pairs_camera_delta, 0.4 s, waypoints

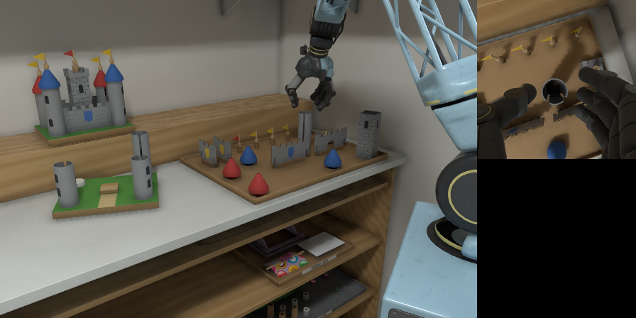R 228 -195 1332, -7 71 70, 96 -13 23, 56, tips 0 -40 176, 30 38 178, 0 39 178, -30 38 178. Camera 455, -2 -94 -34

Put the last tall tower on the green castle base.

position x=-2 y=+44 z=+15 rotation rx=-0.1 ry=+0.6 rz=-0.3 grip=+1 thumb thumb_x=+0 thumb_y=+0 thumb_z=+0 index index_x=+0 index_y=+0 index_z=+0 middle middle_x=+0 middle_y=+0 middle_z=+0 ring ring_x=+0 ring_y=-1 ring_z=+0
